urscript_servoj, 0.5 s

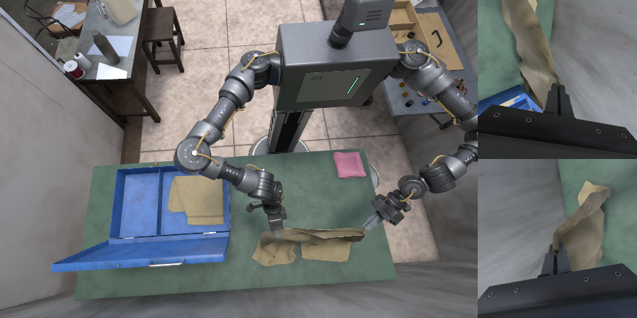R joints 96 39 -116 116 -43 -41 61, 603 -209 358, 67 15 -73, -74 0 -67, 3. L joints 74 46 -89 112 -30 -24 32, 598 133 371, 56 -57 -61, 74 0 68, 2. Torso joints 943. Base. Camera 636 -332 1333, -34 -1 -94, 6 100 -3
servoj([1.6841, 0.6743, -2.0249, 2.0184, -0.7513, -0.7228, 1.0663]) # right
rq_move(248) # right
servoj([1.2933, 0.8030, -1.5490, 1.9470, -0.5166, -0.4129, 0.5560]) # left
rq_move(250) # left
set_torso([0.943])
set_base([0.000, 0.000, 0.0000])

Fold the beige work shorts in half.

servoj([1.5209, 0.6982, -2.1079, 2.1269, -0.6053, -0.9318, 1.0013]) # right
rq_move(255) # right
servoj([1.0924, 0.8495, -1.6016, 2.0539, -0.3355, -0.5419, 0.4060]) # left
rq_move(255) # left
